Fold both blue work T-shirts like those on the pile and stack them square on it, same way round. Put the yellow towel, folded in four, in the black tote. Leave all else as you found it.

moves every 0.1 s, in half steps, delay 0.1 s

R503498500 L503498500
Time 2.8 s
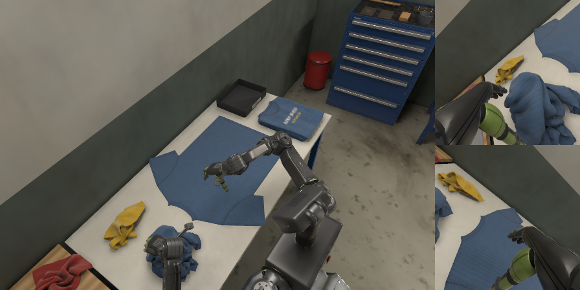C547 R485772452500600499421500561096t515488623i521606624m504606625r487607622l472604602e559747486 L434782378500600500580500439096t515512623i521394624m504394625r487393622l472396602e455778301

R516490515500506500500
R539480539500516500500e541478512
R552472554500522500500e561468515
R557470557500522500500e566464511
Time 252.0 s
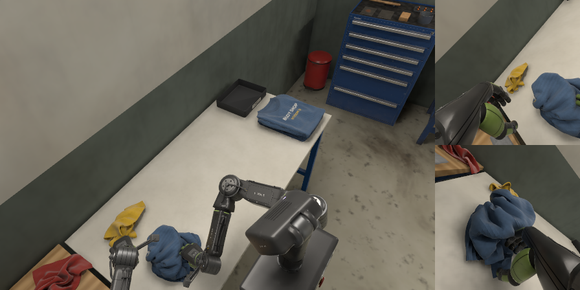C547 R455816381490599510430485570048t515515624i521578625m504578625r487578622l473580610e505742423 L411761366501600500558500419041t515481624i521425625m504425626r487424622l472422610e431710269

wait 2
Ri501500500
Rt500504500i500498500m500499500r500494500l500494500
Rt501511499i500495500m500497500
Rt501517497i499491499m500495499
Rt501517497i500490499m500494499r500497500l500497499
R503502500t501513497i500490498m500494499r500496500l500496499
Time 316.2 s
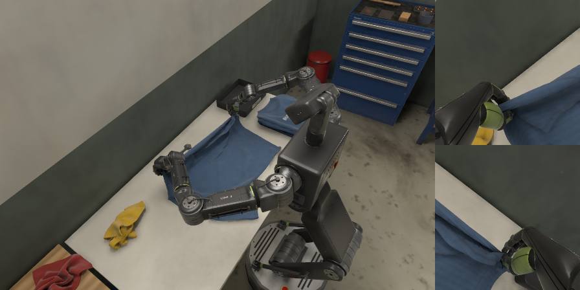C547 R509792591500600500420500560000t516543622i521558625m504558625r487554622l472555609e602720573 L422790485494600504580507440000t516457622i521442625m504442624r487446622l472443609e468734395

R479530518 L474534519
R476530518 L474534519502500503500
R476530518 L476532518
R477528517 L476532518502500503500
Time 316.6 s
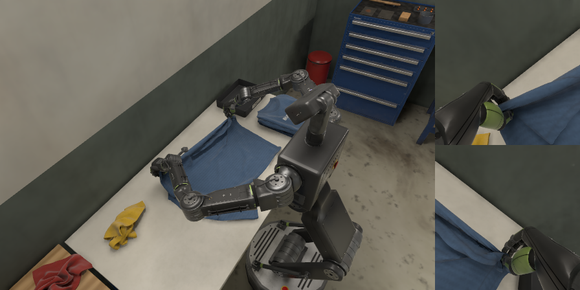C547 R503799596500600500420500560000t516543622i521558625m504558625r487554622l472555609e595724572 L416798490492599506579510440000t516457622i521442625m504442624r487446622l472443609e468738402

R477530517 L474532519504500505500
R477530517 L476534518
R479528515 L477532517502500503500
R487516510 L486516511
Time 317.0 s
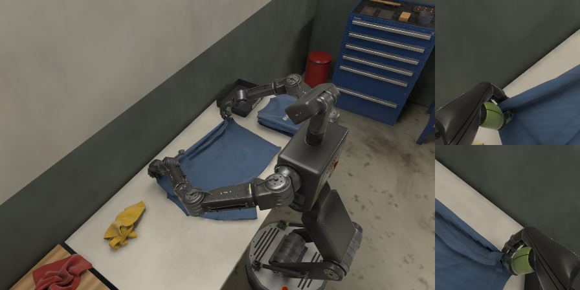C547 R498806600500600500420500560000t516543622i521558625m504558625r487554622l472555609e587729570 L410806494490599508579513440000t516457622i521442625m504442624r487446622l472443609e469742409

R497502502
hold
hold
hold
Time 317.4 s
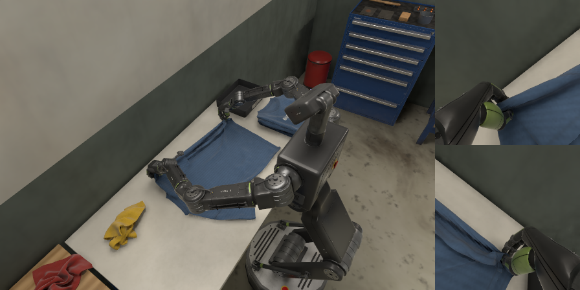C547 R496808601500600500420500560000t516543622i521558625m504558625r487554622l472555609e585731569 L408808496489599508579514440000t516457622i521442625m504442624r487446622l472443609e469744412

hold
hold
hold
L503498498
hold
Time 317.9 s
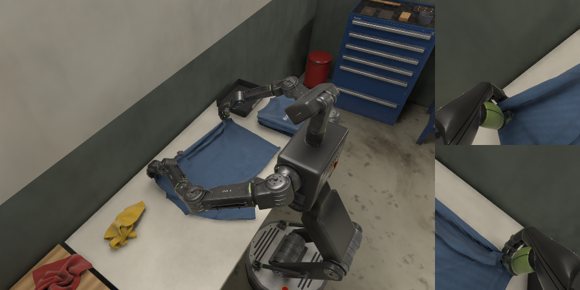C547 R496808601500600500420500560000t516543622i521558625m504558625r487554622l472555609e585731569 L408808496489599508579514440000t516457622i521442625m504442624r487446622l472443609e469744412

hold
hold
R492506506506500508500 L497506502501500502500
R483514515512500516500e486518495 L490514507502500503500
R479520515514500519500e487522492 L489518508504500505500
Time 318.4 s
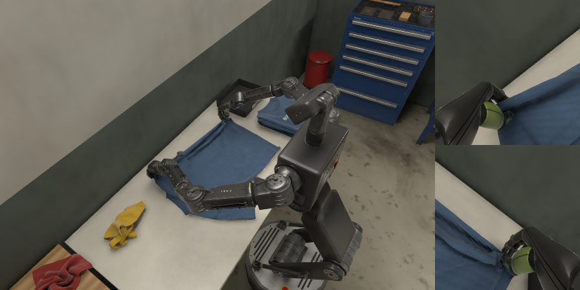C547 R495809602496600503420495560000t516543622i521558625m504558625r487554622l472555609e585731569 L407810496488599509579515440000t516457622i521442625m504442624r487446622l472443609e470744413

R479516515514500519500 L489516508t500493498
R484514509511498514500t500503499i499496499m500499499r500502500l500502500 L494510505t500497499i499505498m501500500r500498500l500499500
R492508506507498510500t499494501i499502500m500503500r500507500l500507500 L497504502501500502500t499507501i500499499m500496500r500493500l500493500
R494504505506500508500t499483502i500510500m500510500r500514500l500513500 L498500501t499517502i500491500m500490501r501492499l500488500
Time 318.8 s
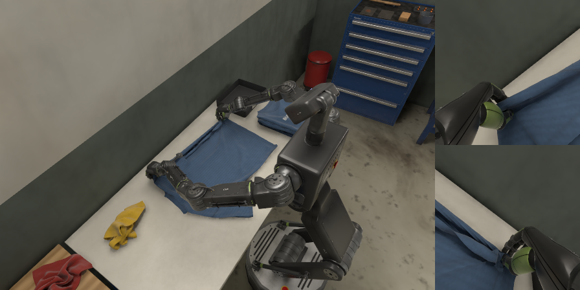C547 R490813606485598511421481558001t516543622i521558625m504558625r487555622l472556609e583736567 L404813498487599510579517441000t516457622i521441625m504442624r487445622l472443609e471747417

R495504504506500508500t499487502i500506500m500506500r500509500l500509500 L500500500t499514502i500494500m499494501r500491500l500492500
Rt500485501i500510500m500509500r500510500l500509500 Lt499514501i500491501m500493501r500490500l500491500
R502498499t500494500i500504500m500504500r500505500l500506500 Lt500507500m500496500
R502492499t500493500i500506500m500506500r500507500l500507500 L502496499i500496500m500496500r500495500l500495500
